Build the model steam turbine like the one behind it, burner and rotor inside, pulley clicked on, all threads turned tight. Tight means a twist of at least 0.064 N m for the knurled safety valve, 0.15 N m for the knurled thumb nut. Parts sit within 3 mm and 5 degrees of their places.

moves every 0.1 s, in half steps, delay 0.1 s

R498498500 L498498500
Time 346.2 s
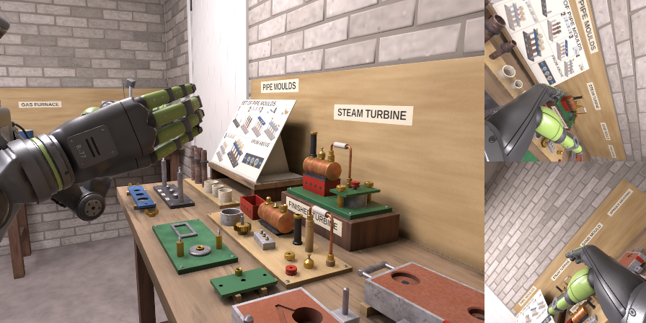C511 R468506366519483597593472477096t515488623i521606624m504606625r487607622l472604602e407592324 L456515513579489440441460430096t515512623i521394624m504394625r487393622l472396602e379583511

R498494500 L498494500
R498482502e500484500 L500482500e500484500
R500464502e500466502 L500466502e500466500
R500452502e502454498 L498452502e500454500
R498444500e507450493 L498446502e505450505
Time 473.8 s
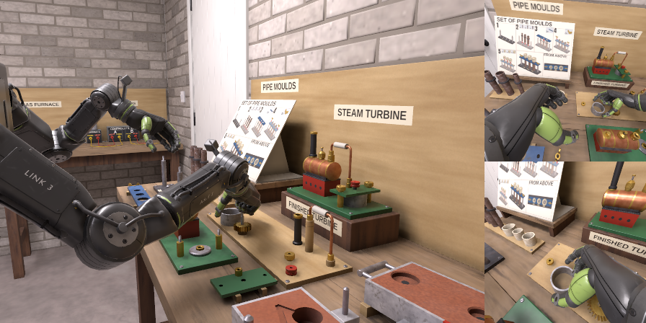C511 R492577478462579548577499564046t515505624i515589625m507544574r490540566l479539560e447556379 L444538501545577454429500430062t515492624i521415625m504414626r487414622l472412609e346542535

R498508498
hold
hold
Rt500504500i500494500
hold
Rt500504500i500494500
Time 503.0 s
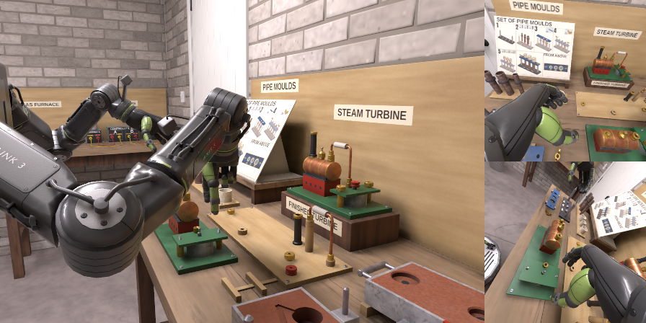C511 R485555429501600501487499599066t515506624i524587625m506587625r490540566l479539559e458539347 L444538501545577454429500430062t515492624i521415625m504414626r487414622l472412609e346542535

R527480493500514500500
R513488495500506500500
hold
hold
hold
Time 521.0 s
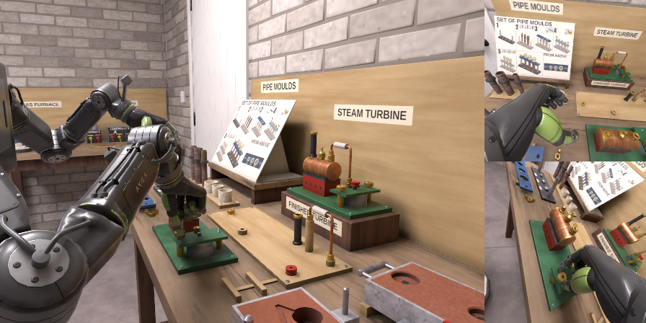C511 R466570427502600501534498594001t505535625i525558626m507544570r491539563l479541557e444551334 L444538501545577454429500430062t515492624i521415625m504414626r487414622l472412609e346542535

Rt510508497i494493497
Rt510509497i495492497
hold
Rt507510497
Rt503499500i499502500
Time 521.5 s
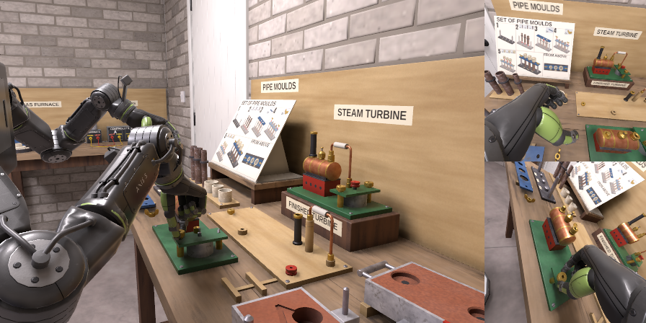C511 R466571427502600501534498594006t514531625i516561626m507544570r491539563l479541557e444551334 L444538501545577454429500430062t515492624i521415625m504414626r487414622l472412609e346542535

Rt502496500i499505500
Rt500496500
Rt495497500i504502500
Rt489501500i510499500
Rt486505500i513495500
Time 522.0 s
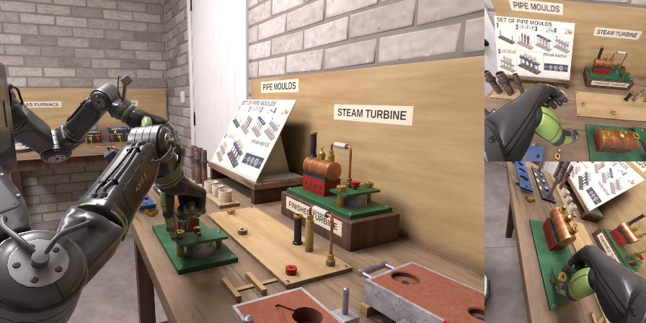C511 R466571427502600501534498594013t513527625i518566626m507544570r491539563l479541557e444551334 L444538501545577454429500430062t515492624i521415625m504414626r487414622l472412609e346542535

Rt489508500i510493500
Rt496508499i503492499
Rt504510499i497491498
Rt508510499i494490497
Rt509506500i496493498
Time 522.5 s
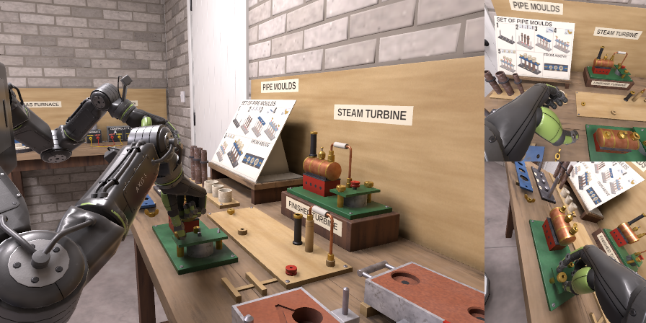C511 R466571427502600501534498594000t502536624i528557625m507544570r491539563l479541557e444551334 L444538501545577454429500430062t515492624i521415625m504414626r487414622l472412609e346542535

Ri496494498
Rt509505499
Rt509506498i495494497
Rt510506498i495494497
Rt510507498i494493497
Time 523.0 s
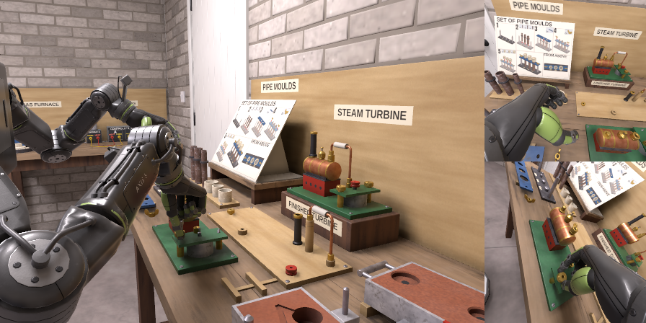C511 R466570427502600501534498594002t505534625i524558626m507544570r491539563l479541557e444551334 L444538501545577454429500430062t515492624i521415625m504414626r487414622l472412609e346542535

Rt510508497i495492497
Rt509509497i496491497
Rt508510497
Rt504500500i499501500
Rt503497500i500504500
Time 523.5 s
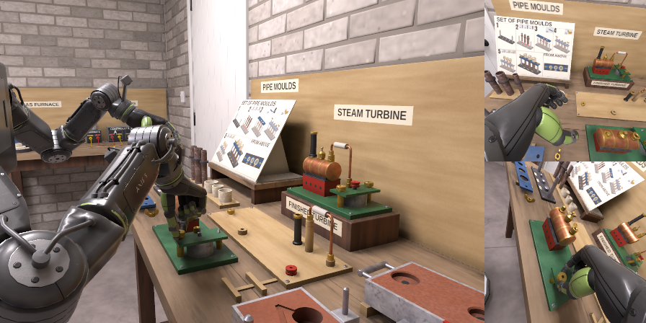C511 R466571427502600501534498594006t514531625i516561626m507544570r491539563l479541557e444551334 L445538501545577454429499430062t515492624i521415625m504414626r487414622l472412609e346542535

Rt502496500i500505500
Rt498497500i502503500
Rt491499500i507500500
Rt486504500i512496500
Rt486507500i512494500
